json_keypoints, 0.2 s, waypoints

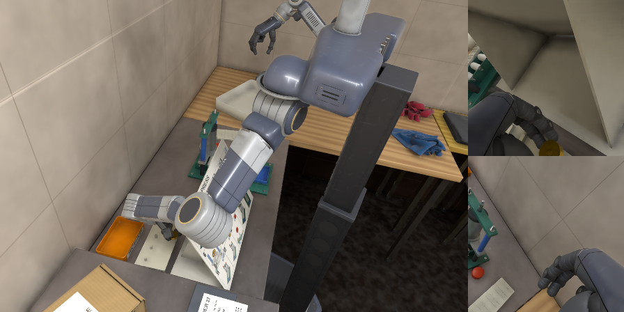R 422 -402 1238, 0 0 -100, 71 71 0, 42, tips 15 18 125, 24 76 125, 7 75 125, -10 41 66, -22 39 59. L 313 316 846, 0 0 -100, 21 98 0, 21, tips 15 -27 124, 24 -63 126, 6 -63 125, -10 -41 57, -21 -40 52. Base. Camera -123 825 1744, 34 -69 -63, -85 -52 10
{"right": {"points": [421.8, -402.8, 1358.3, 399.5, -424.4, 1238.3, 443.7, -380.4, 1238.4], "thumb": [15.1, 18.2, 124.5], "index": [23.7, 76.1, 124.9], "middle": [6.7, 75.0, 124.9], "ring": [-9.7, 40.6, 65.9], "little": [-21.6, 39.4, 59.2]}, "left": {"points": [312.3, 315.7, 966.2, 316.9, 335.7, 846.1, 308.4, 295.4, 846.2], "thumb": [14.7, -26.9, 124.1], "index": [24.2, -62.7, 125.8], "middle": [5.7, -63.4, 124.8], "ring": [-9.6, -40.9, 57.5], "little": [-21.1, -39.8, 52.1]}, "base": [0.0, 0.0, 0.000]}

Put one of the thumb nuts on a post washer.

{"right": {"points": [422.0, -402.7, 1358.3, 399.6, -424.3, 1238.3, 444.0, -380.2, 1238.4], "thumb": [15.0, 18.3, 124.5], "index": [23.7, 76.5, 125.8], "middle": [6.7, 75.1, 124.9], "ring": [-9.8, 40.2, 65.4], "little": [-21.4, 39.5, 59.3]}, "left": {"points": [312.3, 315.7, 966.9, 315.3, 328.3, 846.9, 309.8, 302.7, 846.9], "thumb": [16.7, -47.9, 118.2], "index": [22.2, -50.8, 121.8], "middle": [5.7, -54.4, 121.8], "ring": [-10.5, -41.9, 56.5], "little": [-21.1, -40.8, 51.1]}, "base": [-0.1, -0.2, 0.000]}
